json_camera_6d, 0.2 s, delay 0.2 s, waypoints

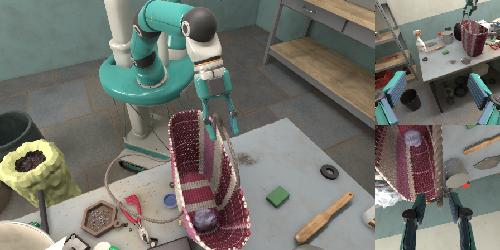R 82 13 556, 25 93 26, 96 -26 3, 40. L 192 -554 1017, 21 83 -52, -96 28 7, 96. Camera 766, -1 -70 -72
{"right": {"position": [0.082, 0.013, 0.556], "rotation": [-0.092, -0.240, 0.966, 0.965, -0.263, 0.027], "gripper": 0.040}, "left": {"position": [0.192, -0.554, 1.017], "rotation": [-0.199, -0.484, -0.852, -0.958, 0.279, 0.065], "gripper": 0.096}}

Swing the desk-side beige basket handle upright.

{"right": {"position": [0.037, -0.011, 0.531], "rotation": [-0.091, -0.239, 0.967, 0.964, -0.263, 0.026], "gripper": 0.040}, "left": {"position": [0.192, -0.554, 1.017], "rotation": [-0.199, -0.484, -0.852, -0.958, 0.280, 0.065], "gripper": 0.096}}
